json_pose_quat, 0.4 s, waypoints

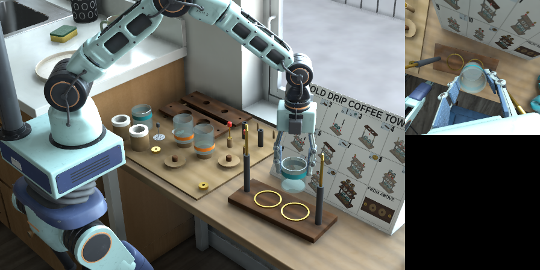R 418 -413 908, -1 1 -100, 58 -82 -1, 66. Base. Camera -690 -1292 1881, 57 63 -53, 73 -69 -4
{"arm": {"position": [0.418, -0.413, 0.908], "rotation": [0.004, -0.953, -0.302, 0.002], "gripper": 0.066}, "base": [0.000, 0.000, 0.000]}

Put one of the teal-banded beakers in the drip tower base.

{"arm": {"position": [0.416, -0.424, 0.848], "rotation": [0.003, -0.951, -0.310, -0.002], "gripper": 0.056}}
